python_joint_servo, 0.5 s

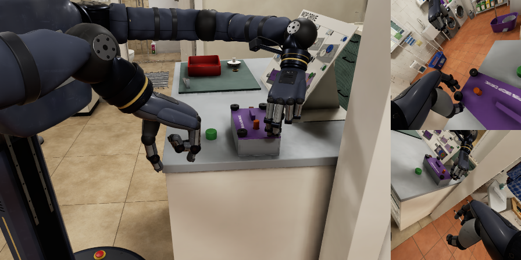R joints 100 54 -96 127 77 -56 32, 453 -107 1006, 0 0 -100, 69 72 0, 27, tips 15 17 124, 15 75 125, 6 43 74, -10 41 66, -21 39 59. L joints 83 39 -82 71 118 -76 -68, 585 169 953, 0 0 -100, 10 99 0, 33, tips 15 -23 124, 24 -71 126, 6 -71 125, -10 -41 66, -22 -39 59. Torso joints 673. Base. Camera 655 -511 1286, -33 83 -45, 93 35 -4
right.servo_j([1.745, 0.947, -1.671, 2.213, 1.348, -0.973, 0.559])
right.gripper.move(0.027)
right.move_thumb(0.015, 0.017, 0.124)
right.move_index(0.015, 0.075, 0.125)
right.move_middle(0.006, 0.043, 0.074)
right.move_ring(-0.010, 0.041, 0.066)
right.move_little(-0.021, 0.039, 0.059)
left.servo_j([1.444, 0.682, -1.431, 1.242, 2.055, -1.329, -1.189])
left.gripper.move(0.033)
left.move_thumb(0.015, -0.023, 0.124)
left.move_index(0.024, -0.071, 0.126)
left.move_middle(0.006, -0.071, 0.125)
left.move_ring(-0.010, -0.041, 0.066)
left.move_little(-0.022, -0.039, 0.059)
torso.move(0.673)
base.move(0.000, 0.000, 0.000)

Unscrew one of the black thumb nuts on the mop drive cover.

right.move_thumb(0.015, 0.018, 0.124)
right.move_middle(0.006, 0.043, 0.073)
right.move_little(-0.021, 0.038, 0.059)
left.servo_j([1.444, 0.682, -1.431, 1.242, 2.054, -1.329, -1.188])
left.gripper.move(0.018)
left.move_thumb(0.015, -0.031, 0.124)
left.move_index(0.024, -0.061, 0.125)
left.move_middle(0.006, -0.063, 0.125)
left.move_ring(-0.010, -0.041, 0.065)
left.move_little(-0.021, -0.039, 0.059)
